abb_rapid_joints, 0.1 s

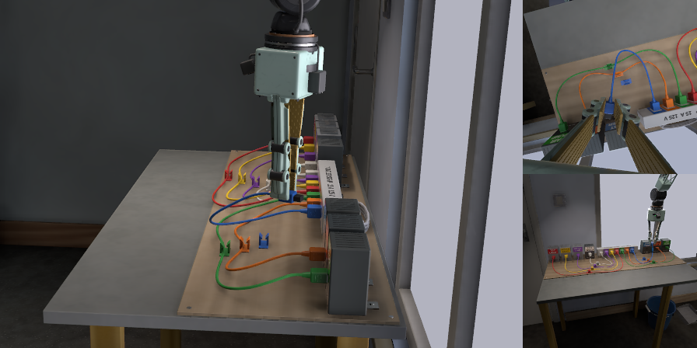R joints -10 47 101 0 33 31, 804 143 951, -1 0 -100, 36 93 0, 21. Torso joints 222. Base. Camera 820 -1160 1330, -4 96 -27, 100 5 3
MoveAbsJ [-10.4,46.7,101.2,0.2,32.8,31.3], vmax, fine, tool0;
g_MoveTo 21.0;
Set_torso [222.3];
Set_base [0.0,0.0,0.0];

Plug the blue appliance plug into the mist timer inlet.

MoveAbsJ [-10.5,48.6,100.8,0.0,30.5,22.1], vmax, fine, tool0;
g_MoveTo 0.4;
